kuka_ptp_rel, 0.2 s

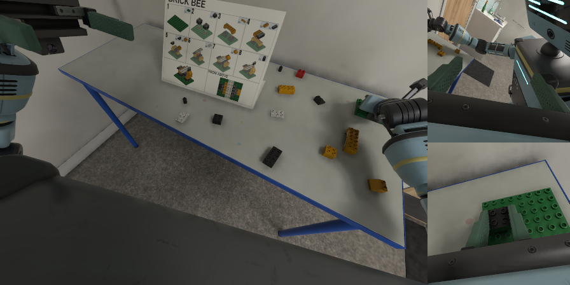R joints 80 33 -33 65 -164 47 37, 781 -433 29, 81 -23 -54, -28 -96 -1, 30. L joints 68 52 2 118 -36 78 -19, 376 224 361, -16 -98 -7, -94 13 33, 110. Torso joints 315. Base. Camera 209 19 452, 52 14 -84, 26 -97 0

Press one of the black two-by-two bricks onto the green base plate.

R: PTP_REL {A1 0.35, A2 -0.66, A3 -0.34, A4 -2.14, A5 0.53, A6 -0.50, A7 -0.68}
R: GRIP(0.4)
L: PTP_REL {A1 0.31, A2 -0.10, A3 -0.39, A4 -0.16, A5 -0.17, A6 -0.04, A7 0.03}
